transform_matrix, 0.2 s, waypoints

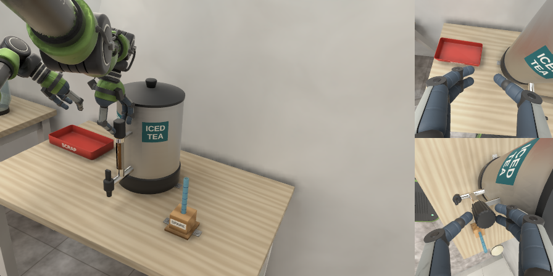R 479 297 276, 27 8 -96, 91 30 28, 39, tips 0 -29 145, 12 28 146, -12 28 146. L 423 508 268, 54 27 -80, 44 -90 0, 34, tips 0 26 145, 12 -25 147, -12 -25 147. Base. Camera 60 -545 724, 60 65 -46, 76 -64 10
right matrix: -0.314 0.910 0.270 0.479 0.950 0.303 0.082 0.297 -0.007 0.282 -0.959 0.276; gripper: 0.039; thumb: 0.000 -0.029 0.145; index: 0.012 0.028 0.146; middle: -0.012 0.028 0.146
left matrix: 0.718 0.440 0.539 0.423 0.351 -0.898 0.266 0.508 0.601 -0.002 -0.799 0.268; gripper: 0.034; thumb: 0.000 0.026 0.145; index: 0.012 -0.025 0.147; middle: -0.012 -0.025 0.147
base: 0.000 0.000 0.000

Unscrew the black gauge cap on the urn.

right matrix: 0.291 0.920 0.262 0.479 0.957 -0.279 -0.083 0.297 -0.003 0.275 -0.961 0.275; gripper: 0.040; middle: -0.012 0.027 0.146
left matrix: 0.718 0.440 0.540 0.423 0.351 -0.898 0.266 0.508 0.602 -0.002 -0.799 0.269; thumb: 0.000 0.027 0.145
